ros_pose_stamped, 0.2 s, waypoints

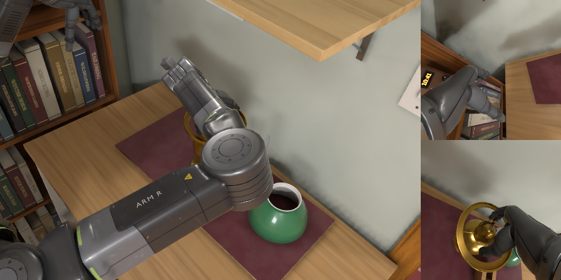R 605 -282 186, -1 -1 -100, 84 -55 0, 77, tips 15 1 124, 24 93 125, 6 93 126, -10 41 63, -22 40 56. L 598 83 351, 0 0 -100, -100 0 0, 96, tips 15 12 123, 21 -106 124, 4 -106 125, -13 -107 122, -28 -104 102. Base. Camera -61 -502 850, 66 22 -72, 38 -92 5
right_pose: {position: {x: 0.6046, y: -0.2818, z: 0.1862}, orientation: {x: 0.879, y: 0.477, z: -0.004, w: 0.001}}
right_gripper: {position: 0.0766}
right_thumb: {thumb_x: 0.0151, thumb_y: 0.0010, thumb_z: 0.1241}
right_index: {index_x: 0.0238, index_y: 0.0926, index_z: 0.1254}
right_middle: {middle_x: 0.0059, middle_y: 0.0925, middle_z: 0.1257}
right_ring: {ring_x: -0.0099, ring_y: 0.0414, ring_z: 0.0626}
right_little: {little_x: -0.0216, little_y: 0.0399, little_z: 0.0561}
left_pose: {position: {x: 0.5985, y: 0.0831, z: 0.3505}, orientation: {x: 0.707, y: -0.707, z: -0.002, w: 0.001}}
left_gripper: {position: 0.0960}
left_thumb: {thumb_x: 0.0151, thumb_y: 0.0120, thumb_z: 0.1231}
left_index: {index_x: 0.0211, index_y: -0.1056, index_z: 0.1242}
left_middle: {middle_x: 0.0040, middle_y: -0.1062, middle_z: 0.1253}
left_ring: {ring_x: -0.0125, ring_y: -0.1069, ring_z: 0.1215}
left_little: {little_x: -0.0281, little_y: -0.1044, little_z: 0.1022}
base: {forward: 0.0000, left: 0.0000, turn_left: 0.000}

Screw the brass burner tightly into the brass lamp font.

right_pose: {position: {x: 0.6046, y: -0.2818, z: 0.1882}, orientation: {x: 0.749, y: 0.662, z: -0.001, w: -0.003}}
right_thumb: {thumb_x: 0.0153, thumb_y: 0.0003, thumb_z: 0.1248}
right_index: {index_x: 0.0237, index_y: 0.0931, index_z: 0.1253}
right_middle: {middle_x: 0.0059, middle_y: 0.0928, middle_z: 0.1257}
right_ring: {ring_x: -0.0099, ring_y: 0.0409, ring_z: 0.0643}
right_little: {little_x: -0.0215, little_y: 0.0397, little_z: 0.0581}
left_pose: {position: {x: 0.5989, y: 0.0833, z: 0.3503}, orientation: {x: 0.707, y: -0.707, z: -0.001, w: 0.001}}
base: {forward: -0.0001, left: -0.0005, turn_left: 0.000}
